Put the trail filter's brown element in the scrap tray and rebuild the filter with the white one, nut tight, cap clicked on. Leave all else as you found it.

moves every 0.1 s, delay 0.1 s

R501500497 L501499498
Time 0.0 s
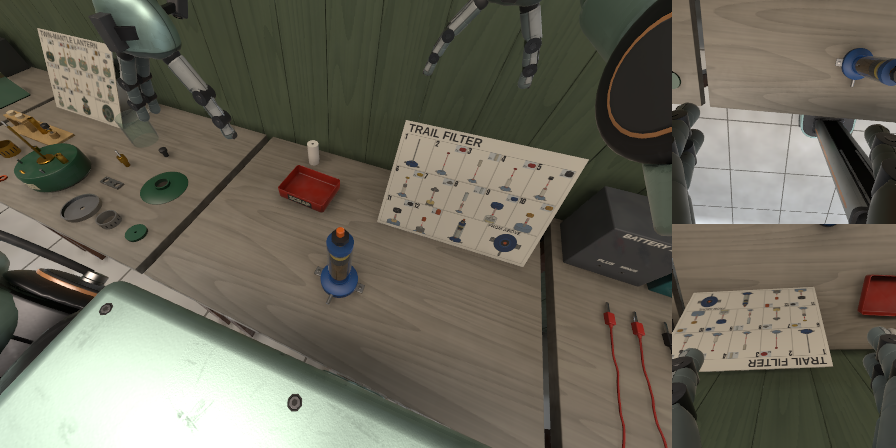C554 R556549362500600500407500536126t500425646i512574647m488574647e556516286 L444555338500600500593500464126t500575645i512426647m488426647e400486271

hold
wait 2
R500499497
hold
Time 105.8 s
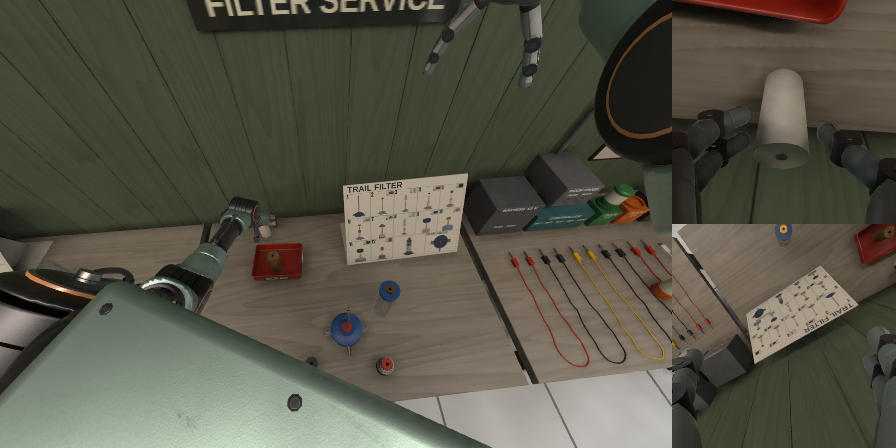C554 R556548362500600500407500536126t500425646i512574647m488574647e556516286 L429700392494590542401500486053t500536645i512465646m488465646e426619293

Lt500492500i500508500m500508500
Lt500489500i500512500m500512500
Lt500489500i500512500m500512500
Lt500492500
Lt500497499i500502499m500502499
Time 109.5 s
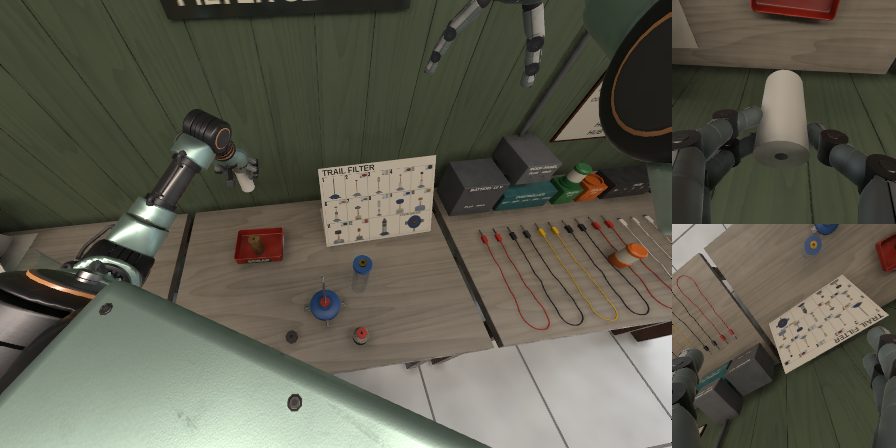C554 R557548362500600500407500536126t500425646i512574647m488574647e557515285 L429634392494590542401500486032t500524645i512476647m488476646e403604297

B461442484
B460441484
B460440483
B460440483
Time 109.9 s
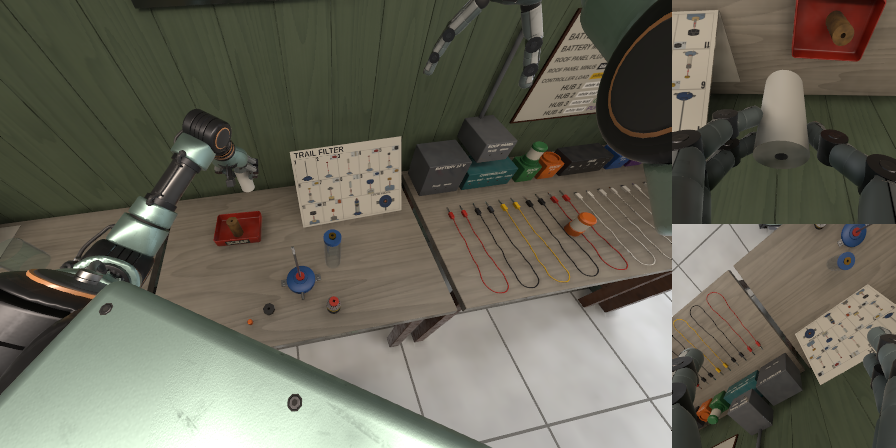C554 R556549362500600500407500536126t500425646i512574647m488574647e556515285 L429634392494590542401500486032t500524645i512476647m488476646e402604297

B461441484
B463444485
B466448486
B468452487
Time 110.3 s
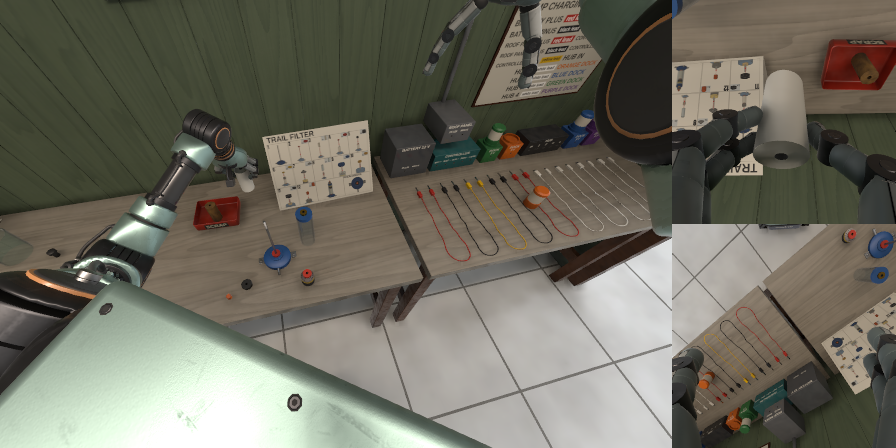C554 R556548362500600500407500536126t500425646i512574647m488574647e556516287 L429634393494590542401500486032t500524645i512476647m488476646e402604298

B473459489
B477465490
B482472492
B486480495
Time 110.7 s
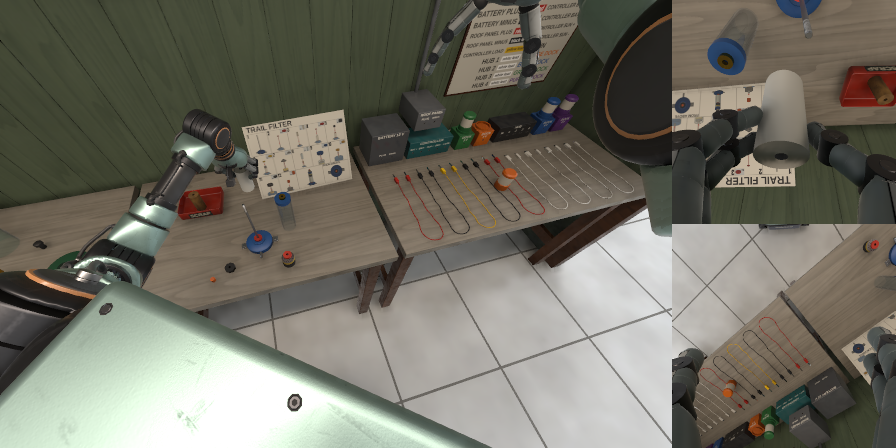C554 R556548362500600500407500536126t500425646i512574647m488574647e555516287 L429634393494590543401500486032t500524645i512476647m488476646e402604298

B491487497
hold
hold
hold
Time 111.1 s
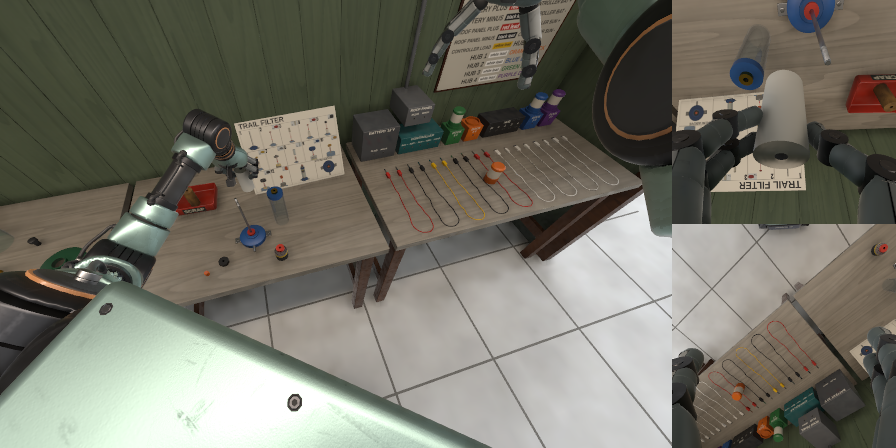C554 R556549362500600500407500536126t500425646i512574647m488574647e556516287 L429634393494590542401500486032t500524645i512476647m488476646e402604298

hold
hold
hold
hold
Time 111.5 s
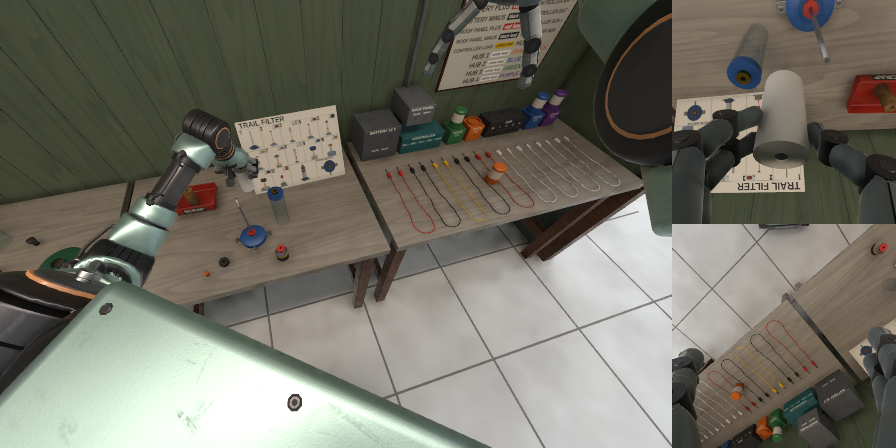C554 R556549362500600500407500536126t500425646i512574647m488574647e557516285 L429635392494591542401500486032t500524645i512476647m488476646e403604296

hold
hold
hold
hold
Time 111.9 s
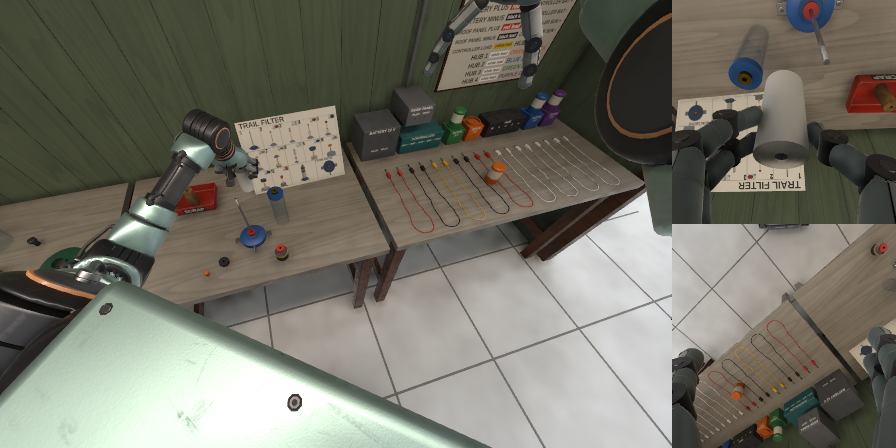C554 R556548362500600500407500536126t500425646i512574647m488574647e556516286 L429634392494590542401500486032t500524645i512476647m488476646e402604297

L496487496500499500500
L490478493499497500500
L478489489498496499500
L470509486498496499500
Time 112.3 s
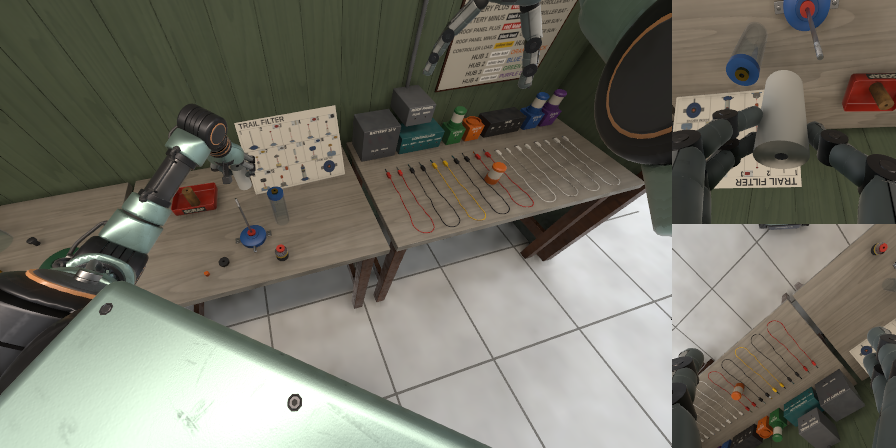C554 R556549362500600500407500536126t500425646i512574647m488574647e556516286 L427630391493591542401500484032t500524645i512476647m488476646e400601297

L475521488498496499500
L488522493
L498517497
L501511499
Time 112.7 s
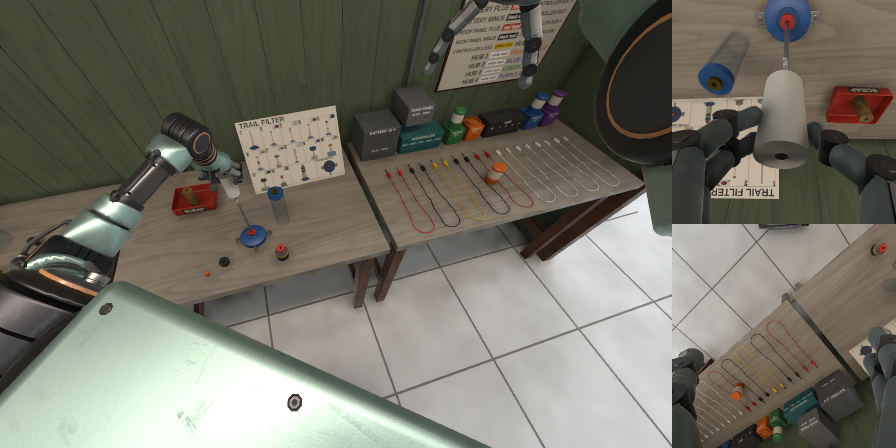C554 R556548362500600500407500536126t500425646i512574647m488574647e557516286 L418637388493592539402501479032t500524645i512476647m488476646e392596293

hold
L501500498
hold
L500498497500499500500
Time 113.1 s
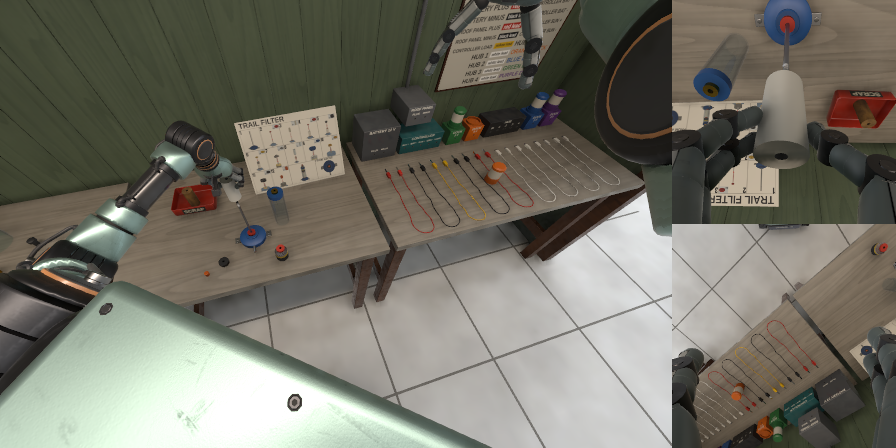C554 R556549362500600500407500536126t500425646i512574647m488574647e556516286 L418640388493592539402501479032t500524645i512476647m488476646e392597292

hold
hold
L501498499
hold
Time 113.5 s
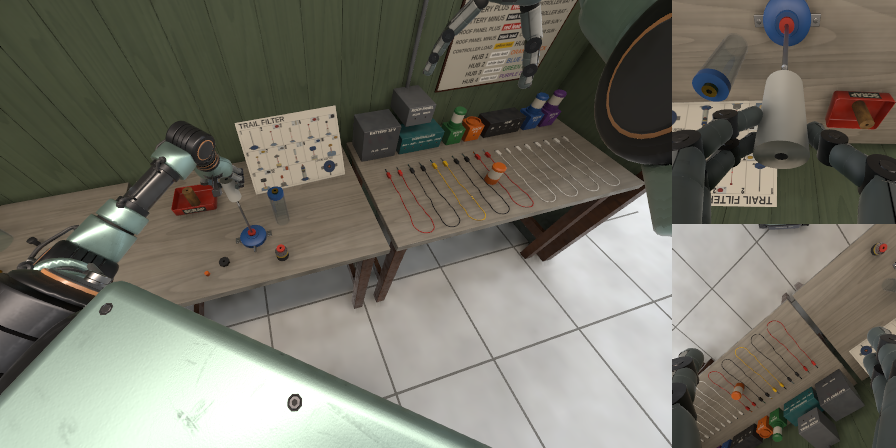C554 R556549362500600500407500536126t500425646i512574647m488574647e557516286 L418640388492592539402501479032t500524645i512476647m488476646e392598292

L500499498
L500501498
L500502498
L501502498
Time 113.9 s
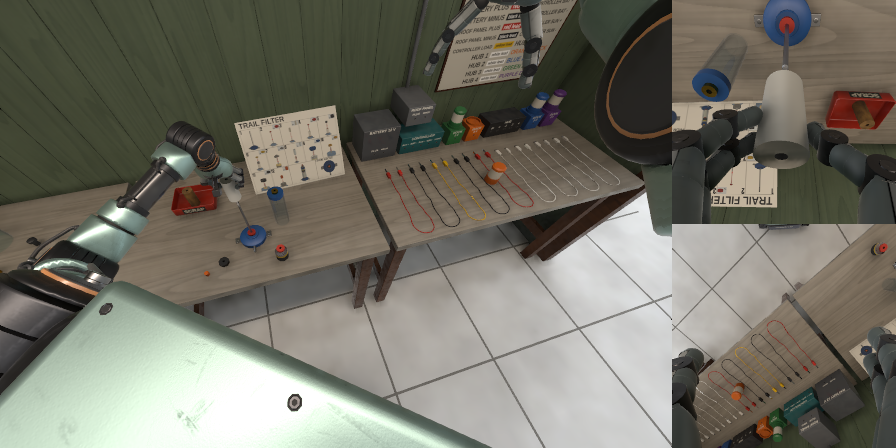C554 R556549362500600500407500536126t500425646i512574647m488574647e556516286 L418641388492592538402501479032t500524645i512476647m488476646e392598292

L501502498
L501502499
L501502499
hold
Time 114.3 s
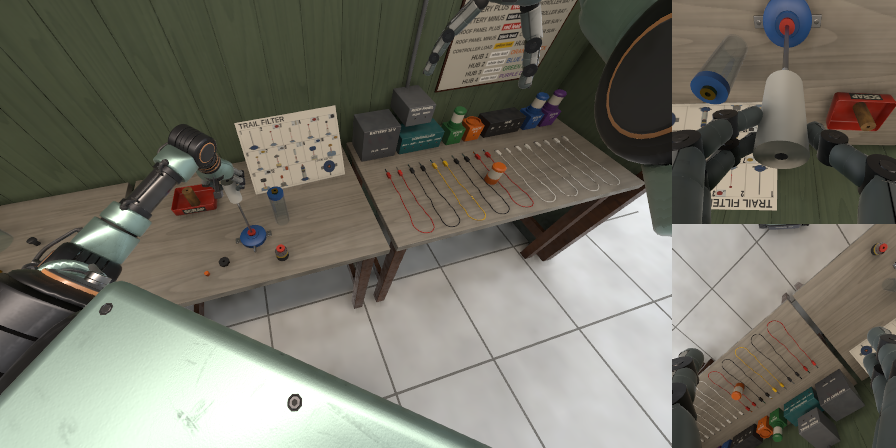C554 R556549362500600500407500536126t500425646i512574647m488574647e557516286 L418643388492592538402501479032t500524645i512476647m488476646e393599291

hold
hold
L500511498
L500524498
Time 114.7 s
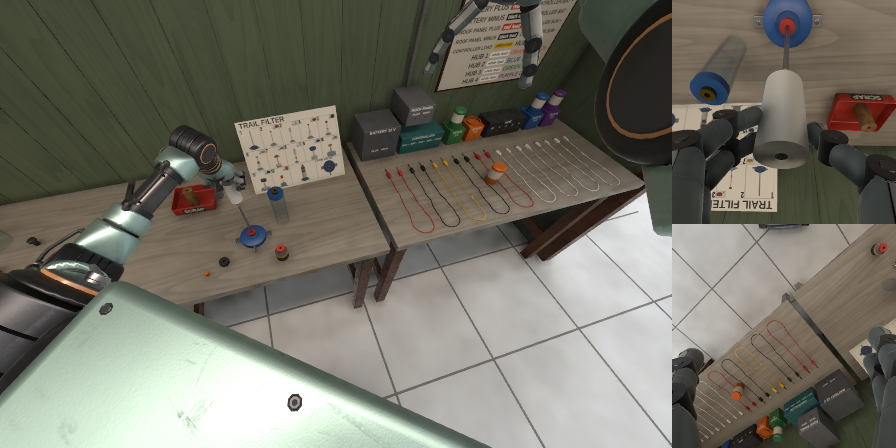C554 R556549362500600500407500536126t500425646i512574647m488574647e557516286 L418643388492592539402501479032t500524645i512476647m488476646e393599291

L501534498
L501535498
L500535498
L500535498
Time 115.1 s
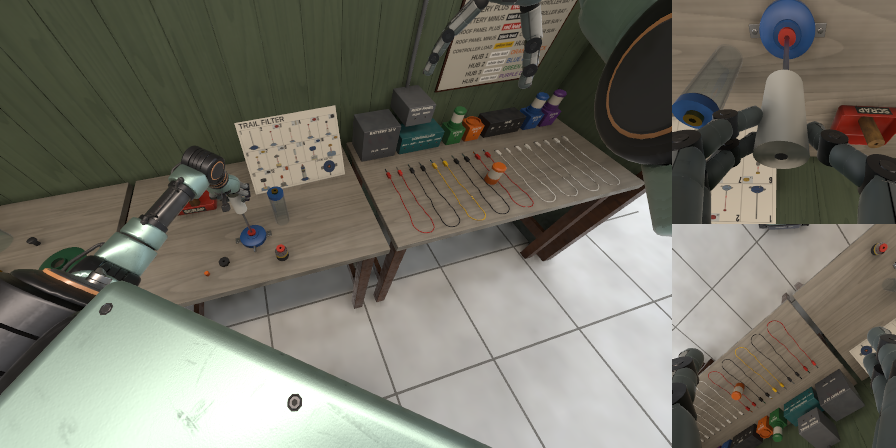C554 R556549362500600500407500536126t500425646i512574647m488574647e556516286 L418658388492592538402501479032t500524645i512476647m488476646e398606289

L500537498
L501535498
L501535498
L501534499
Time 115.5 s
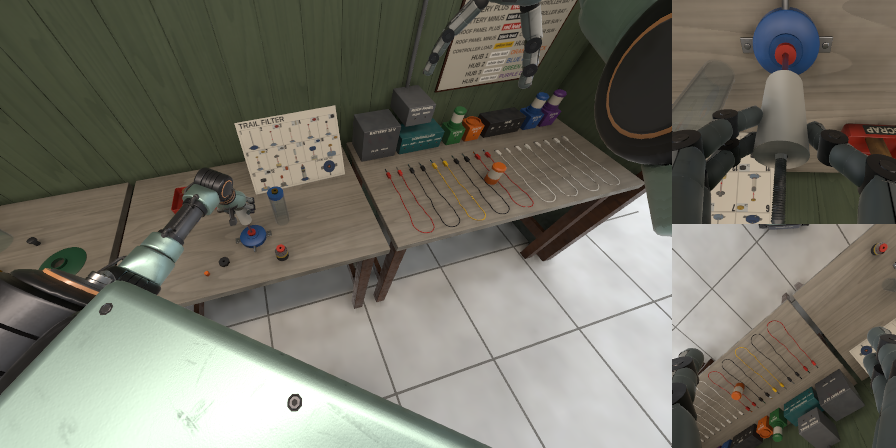C554 R556549362500600500407500536126t500425646i512574647m488574647e556516286 L418674388492592538402501479032t500524645i512476647m488476646e405612287

L501532499
L501526499
L500519498
L500513498
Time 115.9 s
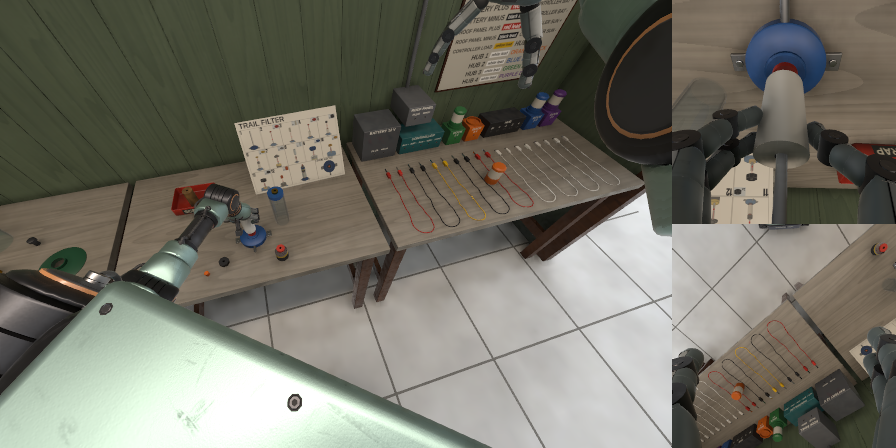C554 R556549362500600500407500536126t500425646i512574647m488574647e556516286 L418687388492592538402501479032t500524645i512476647m488476646e411616288

L501505499
hold
L501498498
hold
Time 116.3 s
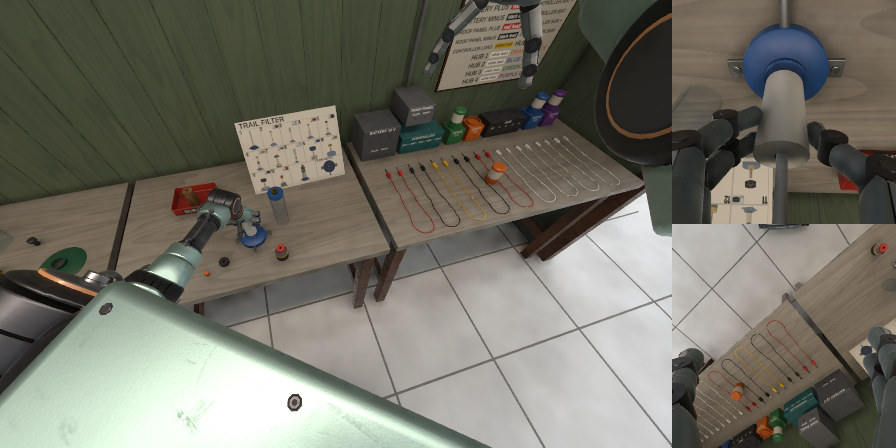C554 R556549362500600500407500536126t500425646i512574647m488574647e556516286 L418690388492592539402501479032t500524645i512476647m488476646e413616288

Lt500491498i500508498m500506499
Lt500497499i500503499m500502499
Lt500501500i500499500m500499500
Lt500502500i500498500m500498500
L500499499t500503500i500497500m500497500
Lt500504500i500496500m500496500
Lt500507500i500493500m500493500
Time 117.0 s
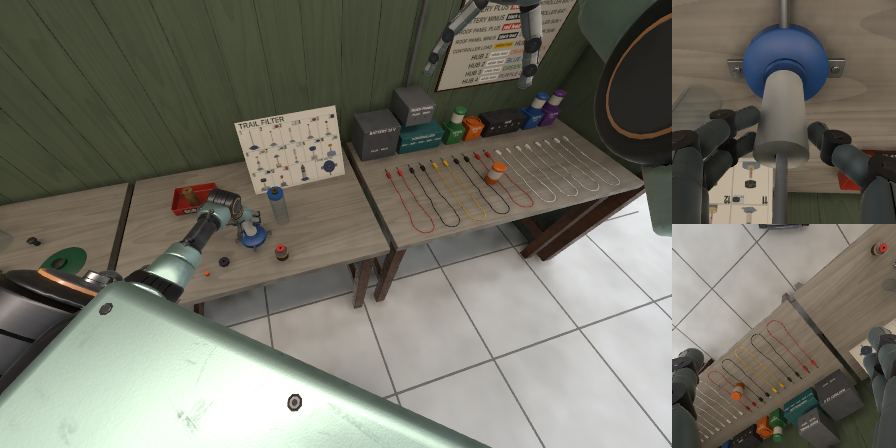C554 R556549362500600500407500536126t500425646i512574647m488574647e556516286 L418690388492592539402501479037t500527645i512473647m488473646e413616288

Lt500506500
hold
hold
hold
hold
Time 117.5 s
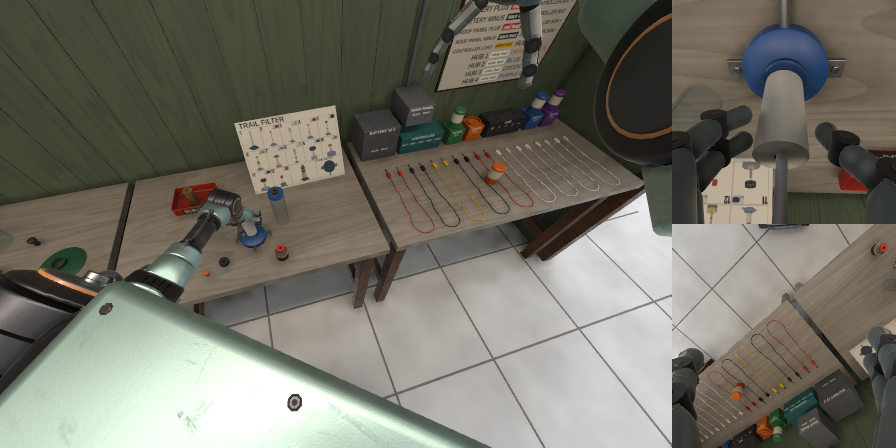C554 R556549362500600500407500536126t500425646i512574647m488574647e556516286 L418690388492592539402501479050t500534645i512467647m488467646e413616288

L500488498
L500478498
L500471499
L502472496
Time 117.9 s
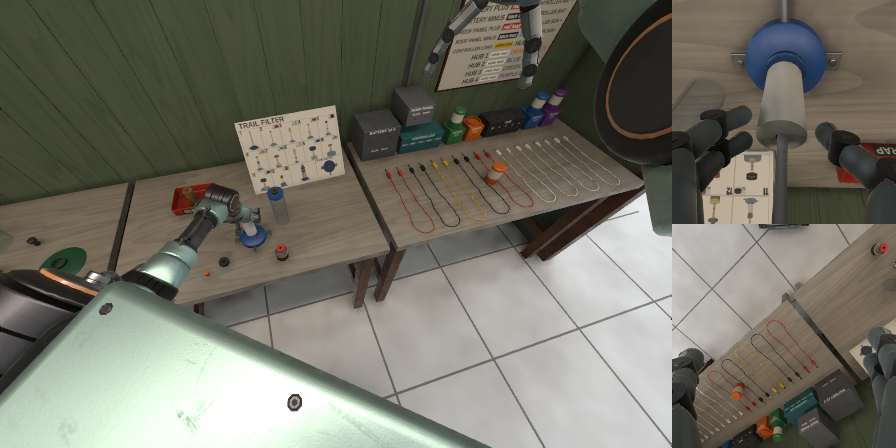C554 R556549362500600500407500536126t500425646i512574647m488574647e556516286 L418685388492592539402501479050t500534645i512467647m488467646e411616287

L508477483501500498500
L516484470502500497500
L527495466502500496500
L536503471502500495500
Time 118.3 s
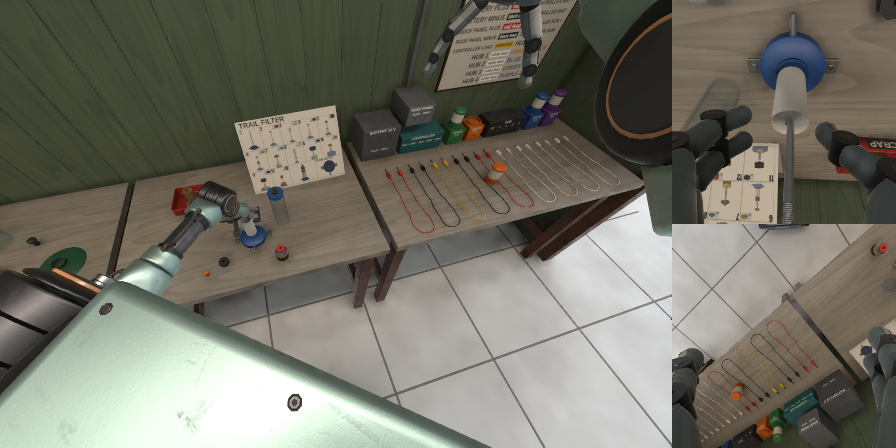C554 R556549362500600500407500536126t500425646i512574647m488574647e556516286 L422677380495591540402504479050t500534645i512467647m488467646e404614281

L543511477501500495500
L545516482501500496500
L543521486501499496500
L537523488502499496500
